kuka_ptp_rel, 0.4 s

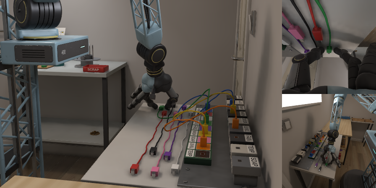R joints 37 55 38 136 128 2 48, 501 139 23, 7 53 -85, -99 12 -1, 28, tips 0 -26 175, 30 123 159, 0 25 178, -30 124 157. Torso joints 597. Base. Camera 673 -1274 394, -17 96 -22, 98 18 0

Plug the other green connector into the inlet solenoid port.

PTP_REL {A1 -0.02, A2 -0.05, A3 0.00, A4 0.03, A5 0.02, A6 0.02, A7 0.02}
GRIP(15.6)
SET_thumb({thumb_x 0.0, thumb_y 7.0, thumb_z 0.4})
SET_middle({middle_x 0.0, middle_y -8.7, middle_z 0.4})
